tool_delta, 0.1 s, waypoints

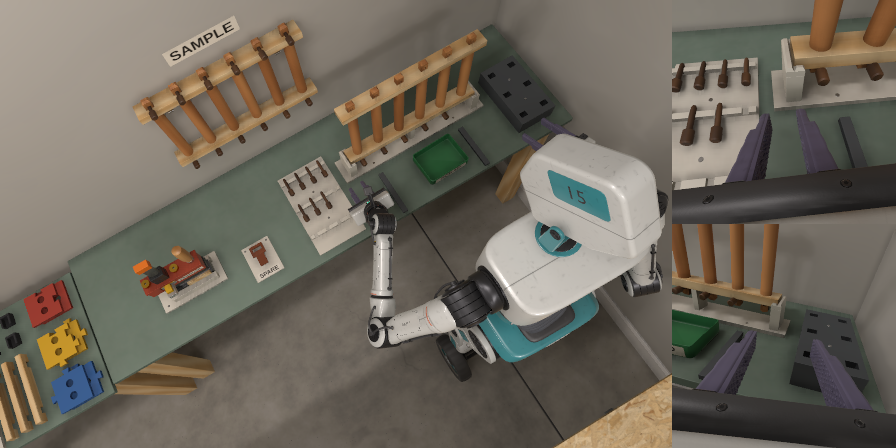R 452 1497 791, -61 26 75, 78 0 63, 70. L -110 1558 646, -32 64 70, 87 -9 48, 32. Base. Camera 1631, -11 94 32, 99 12 0

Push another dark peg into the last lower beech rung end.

R500500500 L482410504506501507500 B500500500
